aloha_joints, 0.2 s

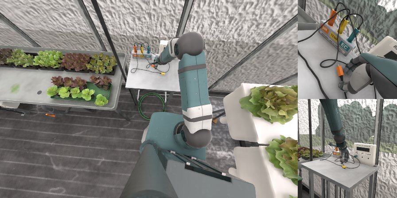R joints -25 53 96 -6 12, 615 287 18, -4 11 -99, 96 28 -1, 31, tips 15 24 124, 23 69 125, 6 69 125. Torso joints 697. Camera -6 187 773, 35 9 -93, 25 -97 0
[-0.443, 0.917, 1.681, -0.104, 0.202, 0.32, 0.015, 0.024, 0.124, 0.023, 0.069, 0.125, 0.006, 0.069, 0.125, 0.697]

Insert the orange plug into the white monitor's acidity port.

[-0.453, 0.916, 1.659, -0.038, 0.216, 0.32, 0.015, 0.024, 0.124, 0.023, 0.070, 0.125, 0.006, 0.069, 0.125, 0.697]
